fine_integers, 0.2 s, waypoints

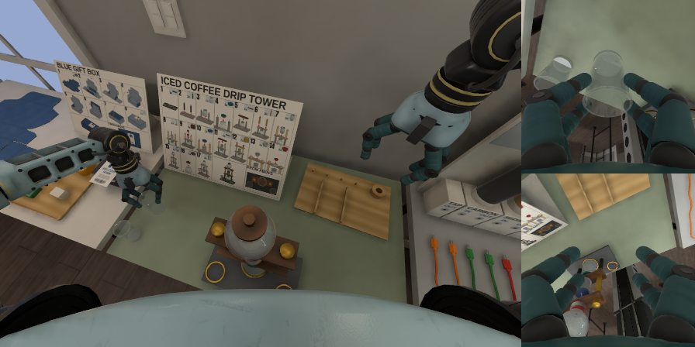R 343 -238 1190, 0 0 -100, -69 -72 0, 62, tips 19 -39 131, 19 39 131, -19 39 131, -19 -38 131. L 404 361 891, -25 -7 -97, 26 -97 0, 35, tips 19 25 130, 19 -26 131, -19 -28 131, -19 28 131. Base. Head 0 58. Camera 122 1 1495, 53 0 -85, 0 -100 0
34275,-23841,119001,-29124,11700,42,6153,1892,-3873,13082,1857,3900,13105,-1857,3890,13113,-1857,-3835,13091,40400,36144,89131,30569,4040,-3978,3465,1904,2464,13043,1857,-2621,13079,-1857,-2811,13105,-1857,2772,13099,0,0,0,14,10117

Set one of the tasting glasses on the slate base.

34266,-23848,119001,-29115,11697,47,6124,1891,-3857,13083,1857,3887,13101,-1857,3860,13112,-1857,-3855,13090,40405,35927,89164,30569,4035,-3979,1971,1878,1272,12728,1857,-714,12522,-1857,-783,12456,-1857,759,12460,-17,12,0,-9,10097
